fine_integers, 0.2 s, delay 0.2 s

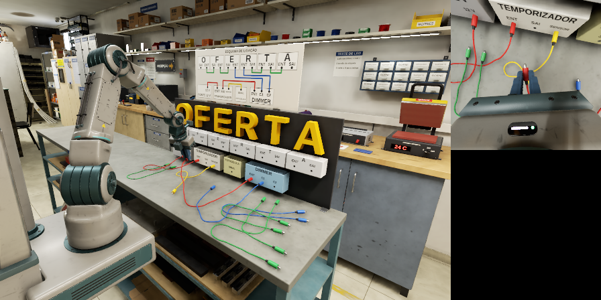R 583 201 970, 40 10 -91, 26 -97 0, 11. Base. Camera -177 -680 1363, 73 61 -29, 65 -76 2
58277,20051,97041,-29973,-3928,-6419,1144,0,0,0

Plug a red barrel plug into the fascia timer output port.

64983,20762,93256,-30654,54,-7061,0,-7,1,1
